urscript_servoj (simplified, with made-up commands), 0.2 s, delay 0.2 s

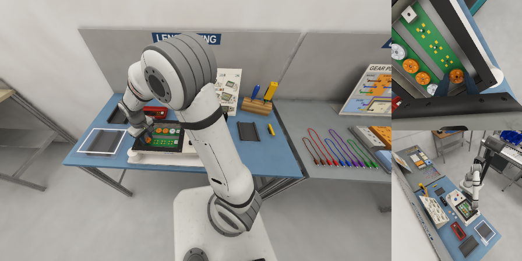R joints -42 25 109 0 46 -6, 426 335 82, 0 0 -100, -75 66 0, 33. Torso joints 480. Base. Head -8 51. Camera -1 139 641, 62 -9 -78, -14 -99 0
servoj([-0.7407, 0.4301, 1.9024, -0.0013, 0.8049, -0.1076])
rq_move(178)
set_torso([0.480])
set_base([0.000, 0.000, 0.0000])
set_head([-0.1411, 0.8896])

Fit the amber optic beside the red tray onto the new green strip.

servoj([-0.7403, 0.4523, 1.9092, -0.0013, 0.7759, -0.1077])
rq_move(193)
set_base([0.000, 0.000, -0.0002])
